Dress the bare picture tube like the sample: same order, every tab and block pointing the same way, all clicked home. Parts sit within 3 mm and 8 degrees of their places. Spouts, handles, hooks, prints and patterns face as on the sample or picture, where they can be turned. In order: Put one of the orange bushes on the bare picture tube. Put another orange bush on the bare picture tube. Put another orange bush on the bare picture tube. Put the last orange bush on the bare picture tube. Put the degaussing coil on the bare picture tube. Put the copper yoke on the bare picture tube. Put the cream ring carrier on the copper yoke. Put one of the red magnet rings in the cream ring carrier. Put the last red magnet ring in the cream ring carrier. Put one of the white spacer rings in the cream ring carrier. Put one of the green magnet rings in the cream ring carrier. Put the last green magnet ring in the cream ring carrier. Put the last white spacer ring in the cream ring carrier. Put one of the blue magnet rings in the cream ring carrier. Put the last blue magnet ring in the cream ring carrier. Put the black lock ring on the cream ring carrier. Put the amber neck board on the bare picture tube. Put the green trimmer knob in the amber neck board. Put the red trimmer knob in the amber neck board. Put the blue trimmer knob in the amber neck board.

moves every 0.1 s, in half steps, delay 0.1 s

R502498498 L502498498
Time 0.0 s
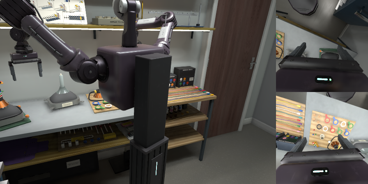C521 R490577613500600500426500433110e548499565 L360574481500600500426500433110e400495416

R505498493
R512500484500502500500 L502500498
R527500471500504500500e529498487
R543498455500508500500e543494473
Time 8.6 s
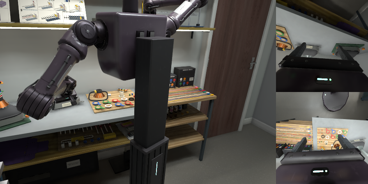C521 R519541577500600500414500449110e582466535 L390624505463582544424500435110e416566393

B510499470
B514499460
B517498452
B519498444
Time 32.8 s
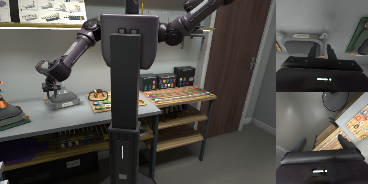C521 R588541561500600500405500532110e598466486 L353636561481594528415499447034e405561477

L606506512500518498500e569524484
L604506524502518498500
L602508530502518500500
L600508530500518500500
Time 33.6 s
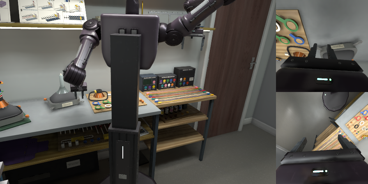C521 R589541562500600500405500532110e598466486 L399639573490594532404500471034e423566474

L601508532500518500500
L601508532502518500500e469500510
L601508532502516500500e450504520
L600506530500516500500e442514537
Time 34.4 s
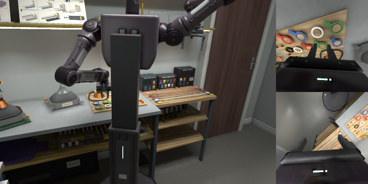C521 R589541562500600500405500532110e598466486 L445642589498594534400499497034e405573492

L602506528502518500500e487540592
L602506528500518498500e507540590
L604506530500518498500e524538586
L604504530500518498500
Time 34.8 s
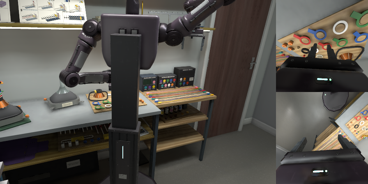C521 R589541562500600500405500532110e598466486 L468644596503594534401499510034e405582512

L604504528500518498500
L602506528500518500500
L596506527500516500500
L588506526500514498500
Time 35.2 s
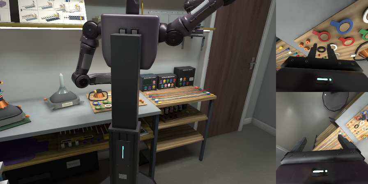C521 R589541562500600500405500532110e598466486 L490646603507594533403499523034e417588528

L573514520500514498500
L554522514500510498500
L529524509500506498500
L510522503
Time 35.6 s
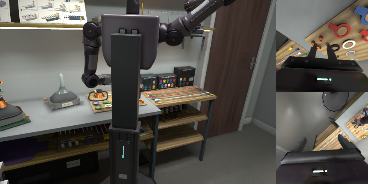C521 R589541562500600500405500532110e598466486 L503650607510594532405500531034e427589533

hold
L498502498
hold
hold
hold
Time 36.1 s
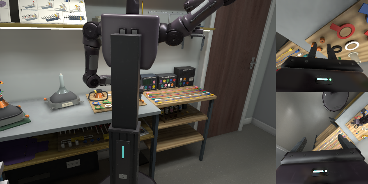C521 R589541562500600500405500532110e598466486 L504652607510594532405500531034e428589533

hold
hold
L494500499
hold
hold
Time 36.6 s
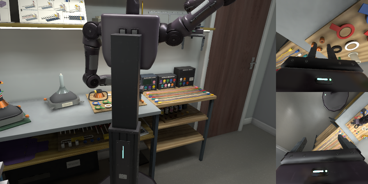C521 R589541562500600500405500532110e598466486 L503652607510594532405500531034e428589533

L498498498
hold
L498500498
L498506498
L500512500
L500520500
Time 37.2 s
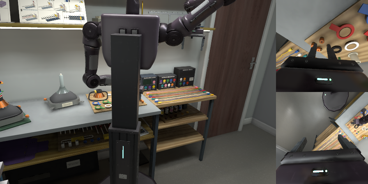C521 R589541562500600500405500532110e598466486 L503653607510594532405500531034e428589533

L500528500
L500524498
L498514498
L496506498
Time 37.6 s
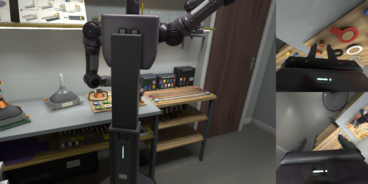C521 R589541562500600500405500532110e598466486 L504658607510594532405500531034e429590533

L498502498
hold
L498498498502500500466
hold
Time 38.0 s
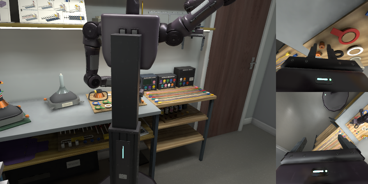C521 R589541562500600500405500532110e598466486 L503659607510594532405500531034e429590533

hold
hold
hold
hold
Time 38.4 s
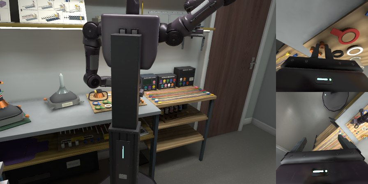C521 R589541562500600500405500532110e598466486 L503659607510594533405500531019e429590533

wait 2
L498490500
L498476498
L494460497500498500500
L487452493
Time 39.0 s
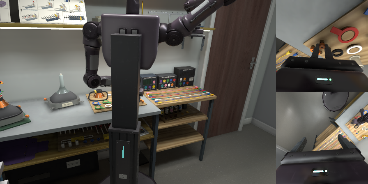C521 R589541562500600500405500532110e598466486 L503655607510594533405500531019e428589533

L466460488500494500500
L442474483500490500500
L421484475500488500500
L406490469500486500500
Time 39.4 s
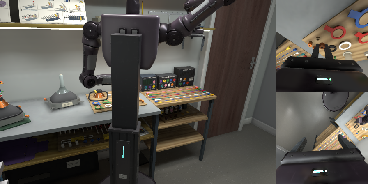C521 R589541562500600500405500532110e598466486 L494648604509594533403500526019e418588527

L399492468500484500500
L397492466500482500500
L397492466500482500500
L397490468500484502500
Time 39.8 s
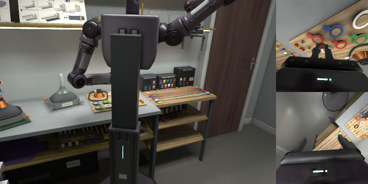C521 R589541562500600500405500532110e598466486 L472646597505594534401501513019e406582511

L396490468500484502500
L396492468500484500500
L397492468500484500500
L397492468500482500500e517460419
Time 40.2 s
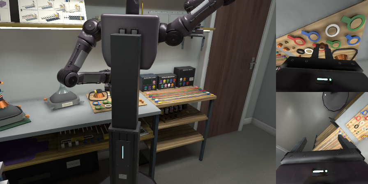C521 R589541562500600500405500532110e598466486 L449644590501594534400500501019e406573491

L396492468500482500500e527462426
L395492466500484502500e545468434
L395490466500484502500e552476445
L395490466500482500500e546482462
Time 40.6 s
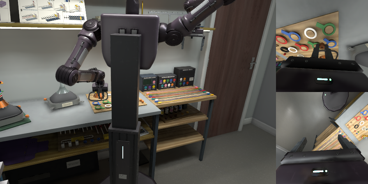C521 R589541562500600500405500532110e598466486 L426642582496594534401500488019e415566477

L395490466500482500500e535490476
L395492466500484500500e520494485
L397492466500484500500
L397492466500484500500
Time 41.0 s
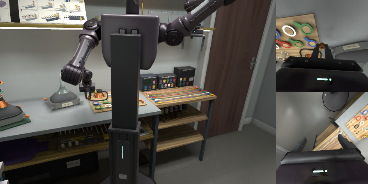C521 R589541562500600500405500532110e598466486 L403640575492594534403500475019e420564473

L395492466500484500500
L396490468500484500500
L397492468500484500500
L399492468500484502500
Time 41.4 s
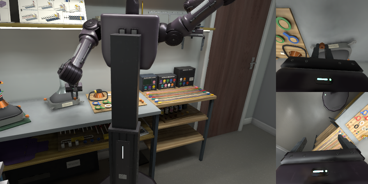C521 R589541562500600500405500532110e598466486 L381638567488594533407501463019e416563474

L406492471498484502500
L411496476498484500500
L412504484500486500500
L417510494500486500500
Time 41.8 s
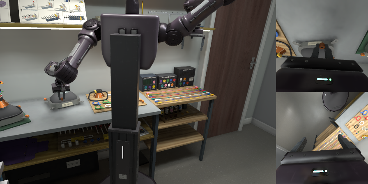C521 R589541561500600500405500532110e598466486 L360637561484594530412500452019e408563477

L432516504500488500500
L447522508500490502500
L459530509500494502500
L470536506500496502500
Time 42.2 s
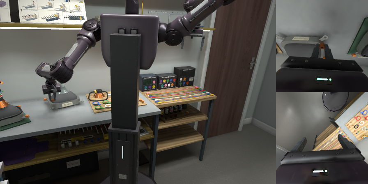C521 R588541562500600500405500532110e598466486 L345642562481594529416500445019e402565483

L484538502500496500500
L494536501
L500530500
L502520498
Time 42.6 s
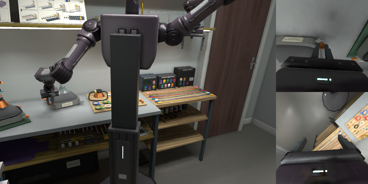C521 R588541562500600500405500532110e598466486 L342650563481594528417500444019e402567486

L502510498
hold
hold
hold
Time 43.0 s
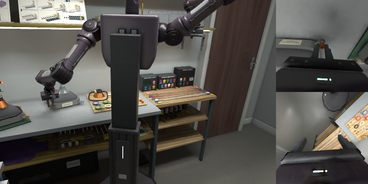C521 R588541562500600500405500532110e598466486 L342652563481594528417500444019e402567486

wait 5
L502500500
hold
hold
L502498498
hold
hold
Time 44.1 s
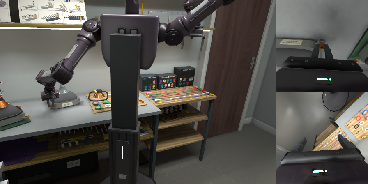C521 R588541562500600500405500532110e598466486 L342652563481594528417500444019e402567486

hold
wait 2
L500506500
L498512500
L498514500
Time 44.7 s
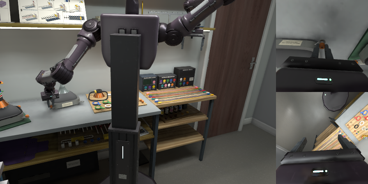C521 R588541562500600500405500532110e598466486 L342654563481594528418500443019e402568486

L500514500
L502512498
L502510498
L500506498
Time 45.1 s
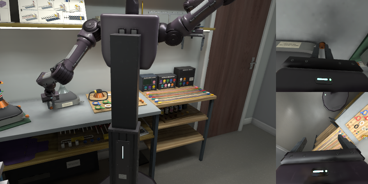C521 R589541562500600500405500532110e598466486 L342656563480594528417500444019e402568487

hold
L502506498500500500500
hold
hold
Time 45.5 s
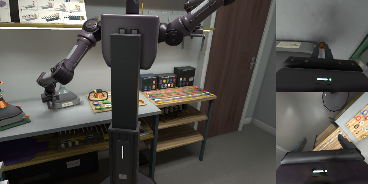C521 R589541561500600500405500532110e598466486 L342656563480594529418500443019e402568487

L500514498
L500522498
L500530498
L500534498
L500536498
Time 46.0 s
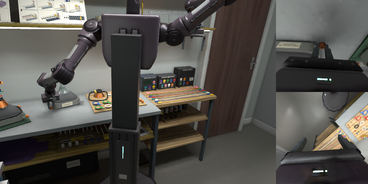C521 R590542561500600501405499532110e598466486 L342656563479593530417499444019e402569488

L500534498
L500524498
L500514498
L500504498
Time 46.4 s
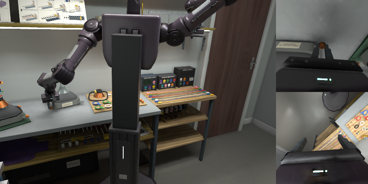C521 R589542561500600501405500532110e598466487 L342656563479593530417500444019e402569487

L500494498
L500492498
hold
hold
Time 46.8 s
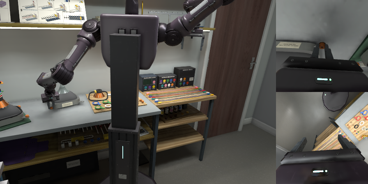C521 R588541562500600500405500532110e598466486 L342656563480594529417500444019e402569487

L500492498500500500510
hold
hold
hold
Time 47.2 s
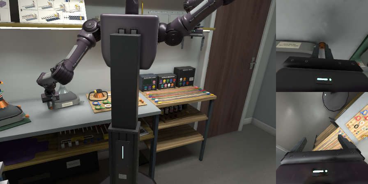C521 R588541562500600500405500532110e598466486 L342656563480594529418500443024e402569487

hold
hold
hold
hold
hold
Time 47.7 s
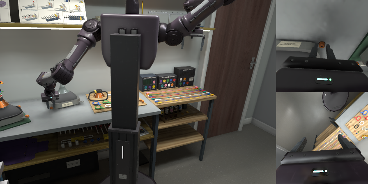C521 R588541562500600500405500532110e598466486 L342655563480594528418500443029e402568487

hold
L502488500
L502476500
L500456498
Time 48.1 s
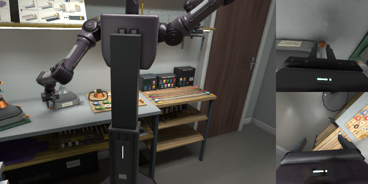C521 R588541562500600500405500532110e598466486 L342653563480594529418500443029e402568486

L500436498
L500416498
L502404498
L502408500
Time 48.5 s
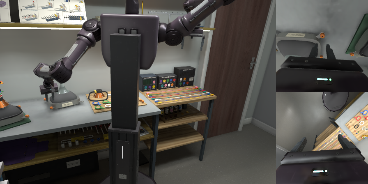C521 R588541562500600500405500532110e598466486 L342635563480594529418500443029e401564483

L506422503500502500506
L522448516500504500500
L540470528500506500500
L563486537500508500500
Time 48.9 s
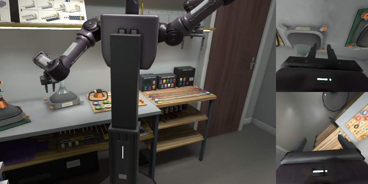C521 R588541561500600500405500532110e598466486 L347623566481594529416499446035e398562483

L582500543500510500500e504508504
L594508541500510498500
L599510537500510498500
L603512532500512500500
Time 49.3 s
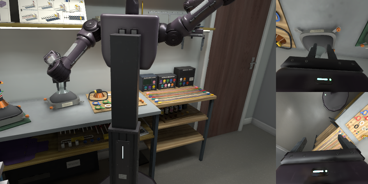C521 R589541562500600500405500532110e598466486 L367624576483594530412500452035e400565484

L602514528502512500500
L602516528502512500500
L602516528500512500500
L602514528500510498500
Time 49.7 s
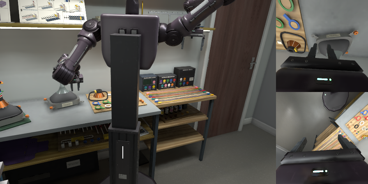C521 R589541562500600500405500532110e598466486 L390628583486594532408499460035e406569485

L602514528500510498500
L600516528500512500500
L600516530502512500500
L600514530502512500500e465500530
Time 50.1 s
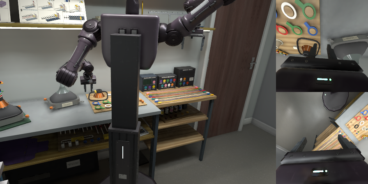C521 R589541562500600500405500532110e598466486 L413631590488594533405500468035e406572488

L602514528500512500500e453502548
L602516526500512498500e453506564
L602516526500512498500e463514577
L600516528500512498500e478522585
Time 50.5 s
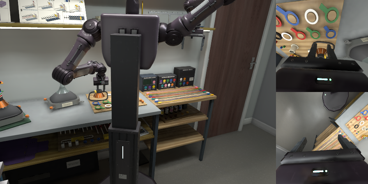C521 R589541562500600500405500532110e598466486 L435634597491594533403499477035e397574502

L600516528500512500500e492524588
L602516526502512500500e508526588
L604514526502512498500e524528584
L604514526500512498500e540528582
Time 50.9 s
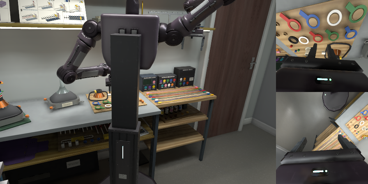C521 R589541562500600500405500532110e598466486 L458638604494594534401499485035e397579522

L604514526500512498500
L602516528500512498500
L600514528500512498500
L602514526500512498500
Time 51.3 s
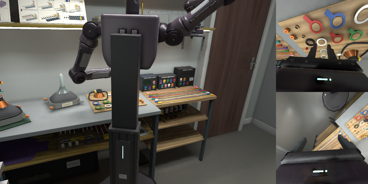C521 R589541562500600500405500532110e598466486 L481642611497594534400499494035e410584539

L602514526500510498500
L596512525500510500500
L587514524500510500500
L571522520502508498500
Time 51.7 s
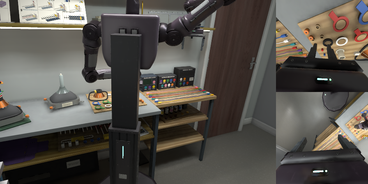C521 R589541562500600500405500532110e598466486 L503645617499594534400499502035e426585552

L554528514502508498500
L529526507
L508520501
L500512498
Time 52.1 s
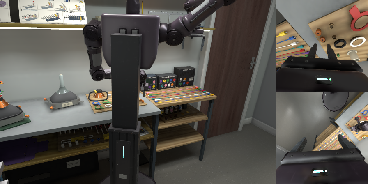C521 R589541562500600500405500532110e598466486 L511651620501594535400499505035e432584556

L498502498
hold
hold
hold
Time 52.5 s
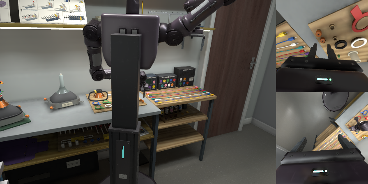C521 R589541562500600500405500532110e598466486 L511652620501594535400500505035e433584556

hold
hold
L496500498
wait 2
L498498498
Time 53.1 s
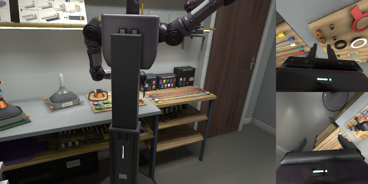C521 R589541562500600500405500532110e598466486 L510652620501594535400500505035e432584556

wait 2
L498504496
L498512496
L498522496498500498500
L498526496
L496522496
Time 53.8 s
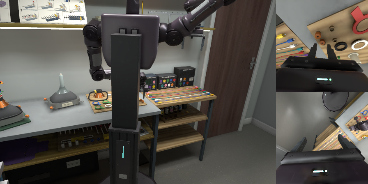C521 R589541562500600500405500532110e598466486 L510656619502594534400500505035e433584556

L498514498
L498508498
hold
hold
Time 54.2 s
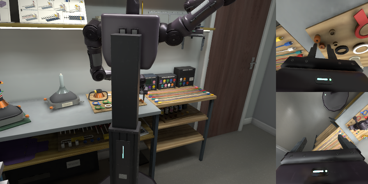C521 R589541562500600500405500532110e598466486 L510659619502594534400500505035e433584556

L498498498500500500466
hold
hold
hold
hold
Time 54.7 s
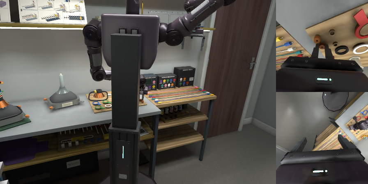C521 R589541562500600500405500532110e598466486 L510659619502594534400500505019e433584556

hold
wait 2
L498488498
L498474498
L498454498
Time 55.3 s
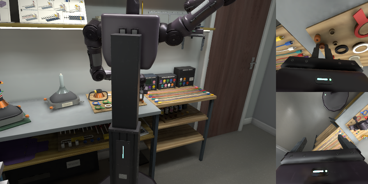C521 R589541562500600500405500532110e598466486 L510656619502594534400500505018e433584555

L496436500
L490434501500498500500
L480444500500496500500
L458464505500490500500
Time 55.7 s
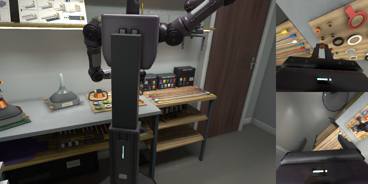C521 R589541562500600500405500532110e598466486 L508643619502594534400501504018e431585553

L436484508500484502500
L427496509500480500500
L423500509500480500500
L421500509500480500500
